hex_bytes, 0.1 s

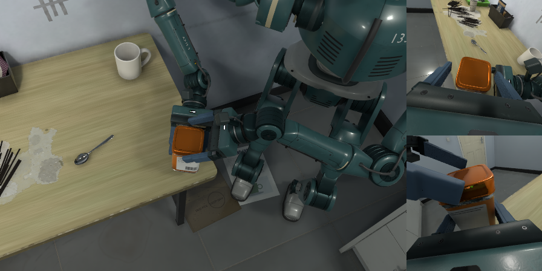R 24 945 493, -11 24 -97, -99 0 11, 74. L 31 867 489, -82 56 9, 11 0 99, 99. Camera 1054, 6 86 50, 100 -7 0

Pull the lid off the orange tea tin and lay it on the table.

8008008008008008006B97F97FE80D8008008006B0
